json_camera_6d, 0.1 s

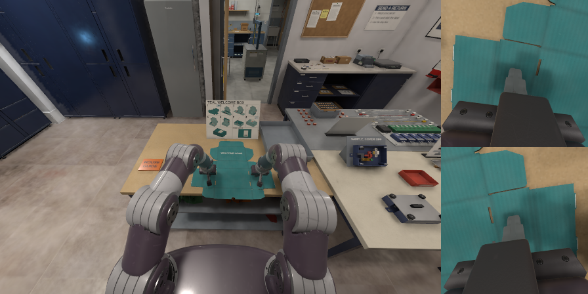R 226 175 930, 1 43 90, 100 1 -2, 0. L -72 171 935, 1 43 90, 100 2 -2, 0. Base. Camera 1650, 0 -72 -69
{"right": {"position": [0.226, 0.175, 0.930], "rotation": [0.020, -0.904, 0.427, 1.000, 0.014, -0.018], "gripper": 0.000}, "left": {"position": [-0.072, 0.171, 0.935], "rotation": [0.023, -0.903, 0.429, 1.000, 0.015, -0.022], "gripper": 0.000}, "base": [0.000, 0.000, 0.000]}

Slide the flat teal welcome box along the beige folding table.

{"right": {"position": [0.211, 0.209, 0.904], "rotation": [0.012, -0.848, 0.530, 1.000, 0.007, -0.012], "gripper": 0.000}, "left": {"position": [-0.087, 0.207, 0.908], "rotation": [0.020, -0.848, 0.529, 1.000, 0.013, -0.017], "gripper": 0.000}, "base": [0.000, 0.000, 0.000]}
